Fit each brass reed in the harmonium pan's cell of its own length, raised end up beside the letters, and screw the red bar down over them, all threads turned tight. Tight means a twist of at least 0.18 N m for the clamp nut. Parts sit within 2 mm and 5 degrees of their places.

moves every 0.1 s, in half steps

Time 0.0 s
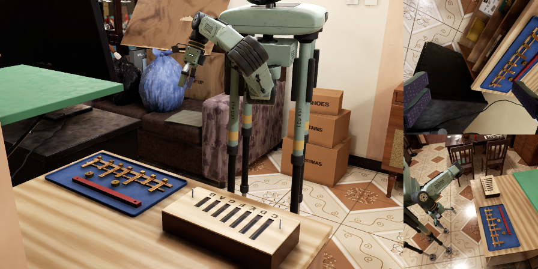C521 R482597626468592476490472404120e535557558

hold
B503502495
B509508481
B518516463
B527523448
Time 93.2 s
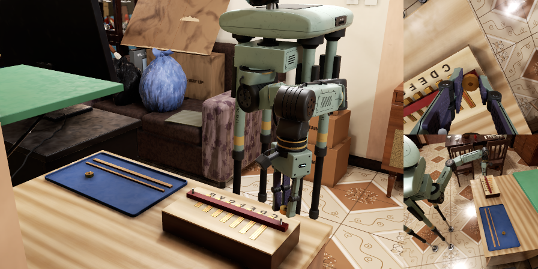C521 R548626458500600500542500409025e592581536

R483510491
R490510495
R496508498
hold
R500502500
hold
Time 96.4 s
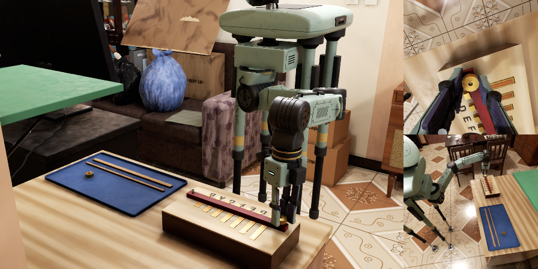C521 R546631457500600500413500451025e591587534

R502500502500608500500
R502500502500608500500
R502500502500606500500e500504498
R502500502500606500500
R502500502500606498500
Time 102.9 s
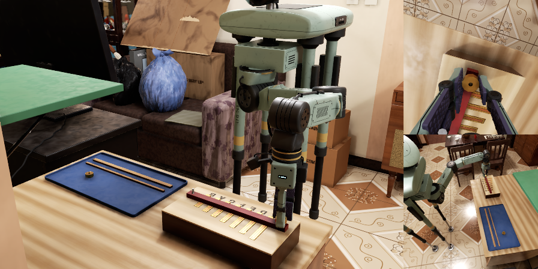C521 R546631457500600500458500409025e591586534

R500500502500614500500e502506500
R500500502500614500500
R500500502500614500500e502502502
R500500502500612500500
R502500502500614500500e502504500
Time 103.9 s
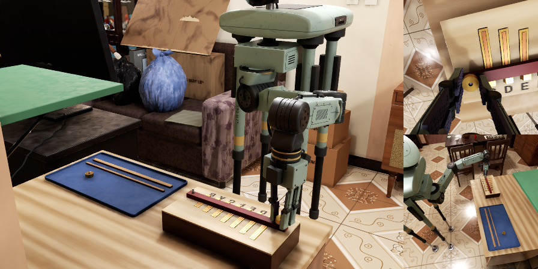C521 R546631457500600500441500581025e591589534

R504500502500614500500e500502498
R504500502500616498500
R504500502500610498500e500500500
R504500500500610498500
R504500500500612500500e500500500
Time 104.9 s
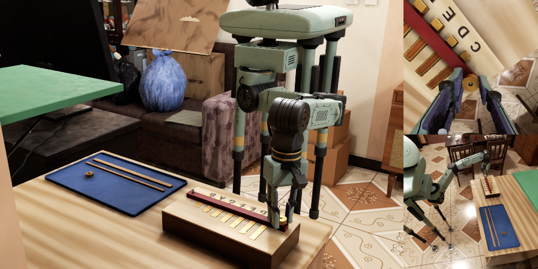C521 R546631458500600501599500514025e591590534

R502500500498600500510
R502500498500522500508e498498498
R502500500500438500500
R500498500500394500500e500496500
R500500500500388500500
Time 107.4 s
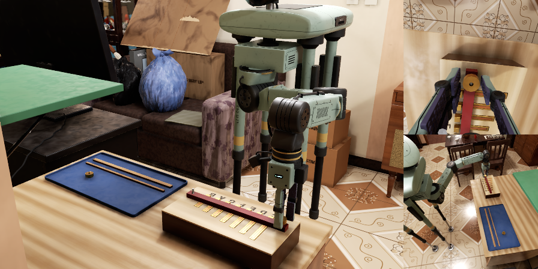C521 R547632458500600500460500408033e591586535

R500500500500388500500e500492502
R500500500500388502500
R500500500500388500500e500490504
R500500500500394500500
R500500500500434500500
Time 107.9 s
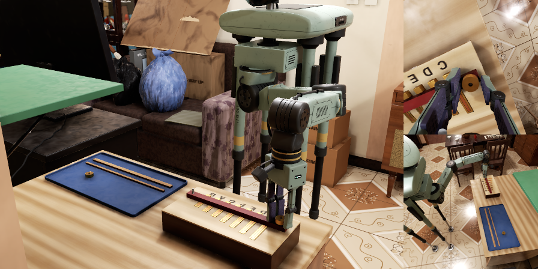C521 R546632457500600500557500418033e591584535

R500500500500476500500
R500500500500496500500
R500500500500500500467
hold
hold
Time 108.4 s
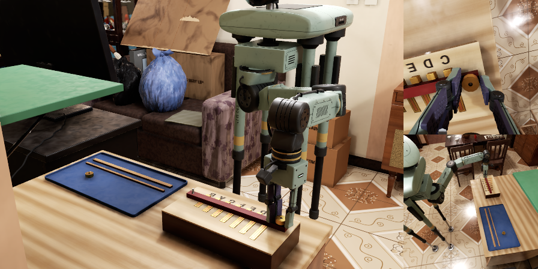C521 R547632457500600500565500424028e591584535

hold
hold
hold
hold
hold
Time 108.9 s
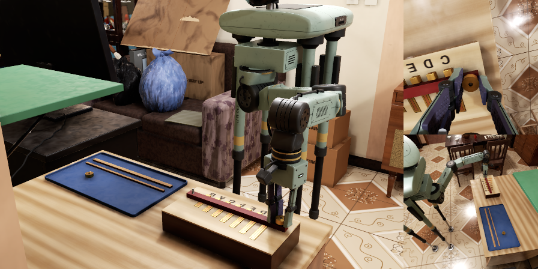C521 R546632458500600500565500424025e591584535

R500500500500546500500
R500500500500592500500e500506498
R500500500500612500500
R500500500500610500500e500502500
R500500500500612500500
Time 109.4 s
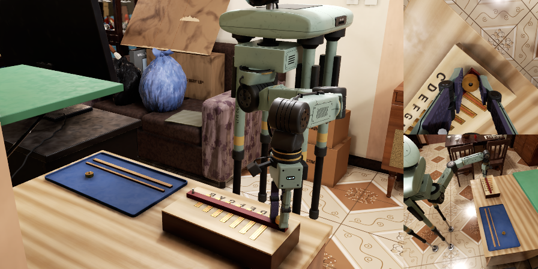C521 R546632457500600500498500400025e591586535

R500500500500614500500
R500500502500612500500e502504500
R500500502500612500500
R500500502500614500500e500502498
R500500502500612500500
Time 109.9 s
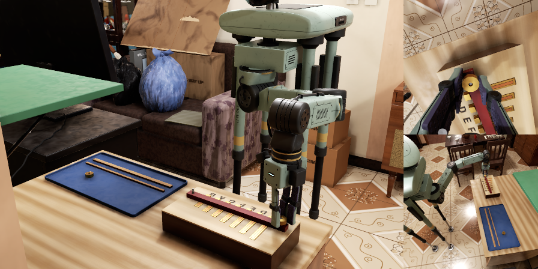C521 R546632457500600500413500451025e591587534

R502500502500614500500e500502498
R502500502500612500500
R502500502500612500500
R502500502500612500500e500502498
R502500502500614500500
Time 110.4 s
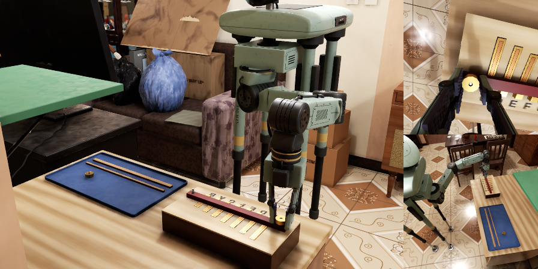C521 R546632457500600500413500550025e591589534

R502500502500614500500e502498502
R502500502500614500500
R504500502500612500500
R504500502500614500500e502502500
R504498502500612500500
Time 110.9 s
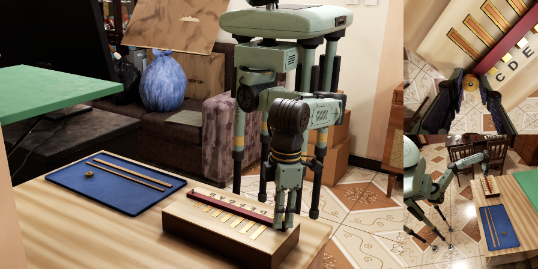C521 R546632457500600500500500600025e591589534

R504498500500612500500
R504498500500614500500e498502498
R504498500500614500500
R502498500498612500500e502500500
R502498500498614500500
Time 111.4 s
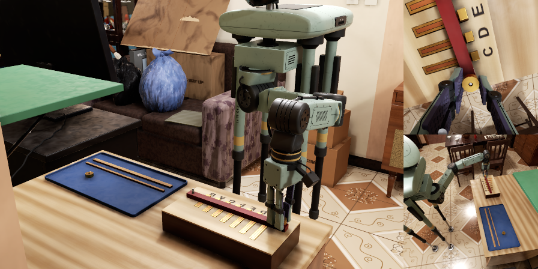C521 R546632458500600501586500551025e591590534

R502498500498612500500e502500500
R502498500498610500500
R502498500500598500510e502496504
R502498500500522500508
R502498500500438500500
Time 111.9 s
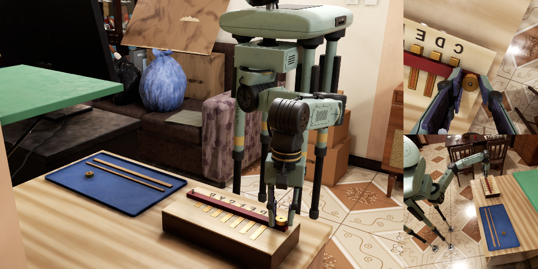C521 R547631458500600500597500477030e591590534

R500502500500396500500e500498500
R498502498500390500500
R500500500500390500500
R500500500500388500500e500498500
R500500500500390500500
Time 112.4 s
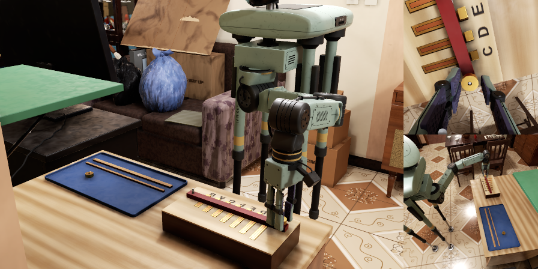C521 R547632457500600500573500569033e591590534

R500500500500390500500e500494500
R500502500500390500500
R500500500500390500500e500494500
R500500502500390500500
R500500500500388500500e500494500
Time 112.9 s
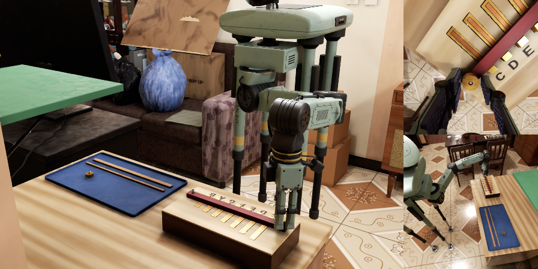C521 R547632458500600500479500598033e591589534

R500500500500390500500
R500498500500388500500
R500500500500388500500e502494504
R500500500500390500500
R500500500500388500500
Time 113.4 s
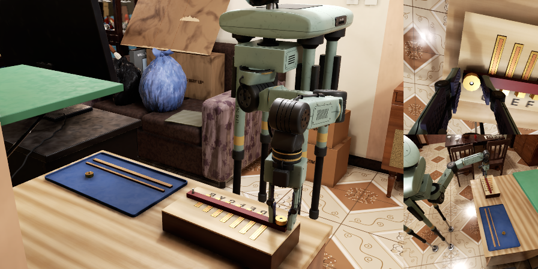C521 R547632457500600500406500534033e591588534

R498500500500390500500e500496502
R498500500500390500500
R500498500500398500500e500492502
R500500500500432502500
hold
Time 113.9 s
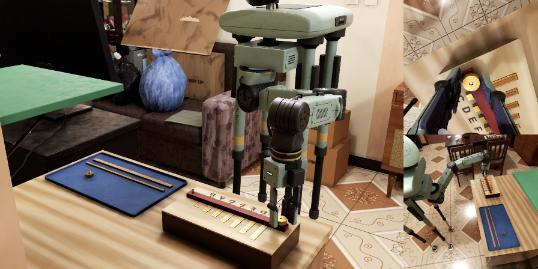C521 R546632457500600500414500449033e591587534

R500500500500496500500
R500500500500500500467
hold
hold
hold
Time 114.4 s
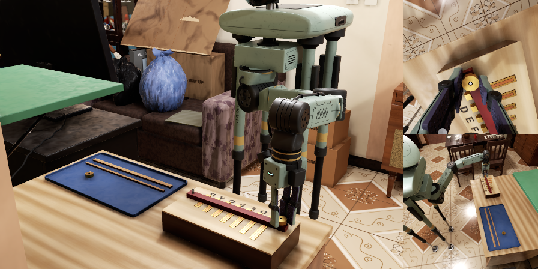C521 R546632457499600500415499447026e591587534

hold
hold
hold
hold
R502500502500546498500
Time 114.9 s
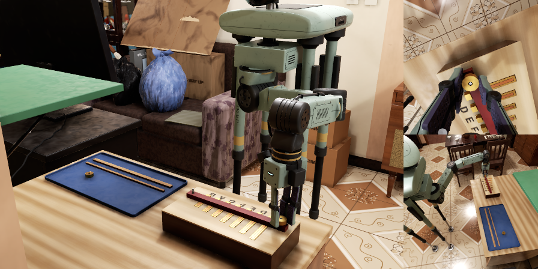C521 R546632457499600500415499447025e591587534

R502500502500592498500e500502500
R502500502500610498500
R502500502500612498500e498504496
R502500500500614498500
R502500500500614498500e498502498
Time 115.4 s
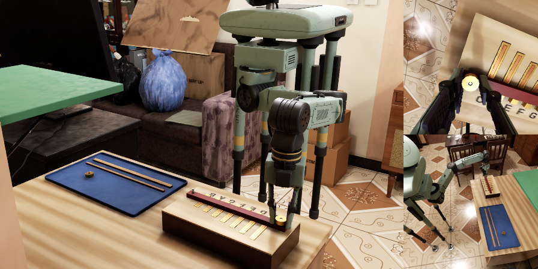C521 R546632457499600500407499538025e591589534

R502500500500614498500
R502500500500612498500e500498502
R502500500500596498500
R502500500500582500500
R502500500498574500500e502498500
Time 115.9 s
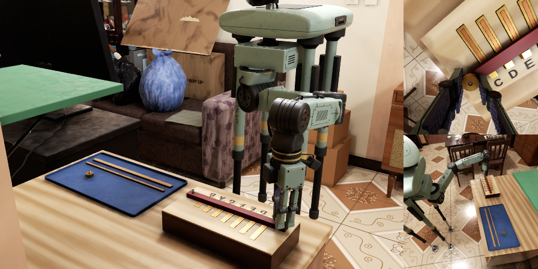C521 R546632458500600501475499597025e591590534

R502500500498572500500
R502500500500574500500
R502500500500570500500
R500500500500484500500e500498500
hold
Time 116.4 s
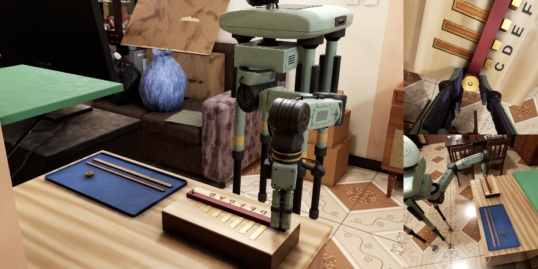C521 R546632458500600500517500599025e591590534

hold
hold
hold
R500500500500518500500
R500500500500534500500
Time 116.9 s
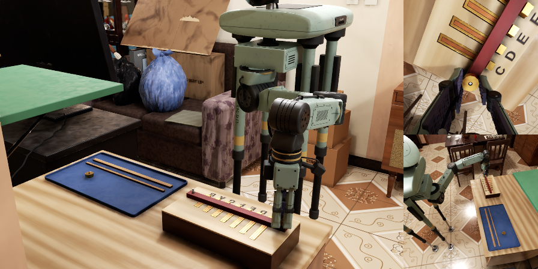C521 R546632458500600500516500599025e591590534

R500500500500540500500
R500500500500540500500
R500500500500528500500
hold
hold
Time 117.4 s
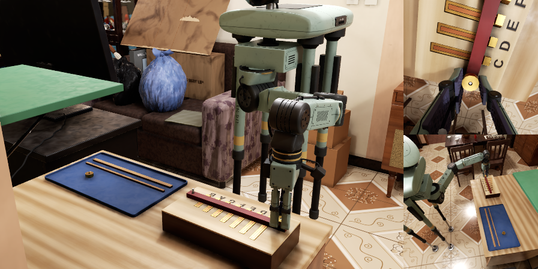C521 R546632457500600500537500593025e591590534

R500500500500502500510
R500500500500502500509
hold
hold
R500496500
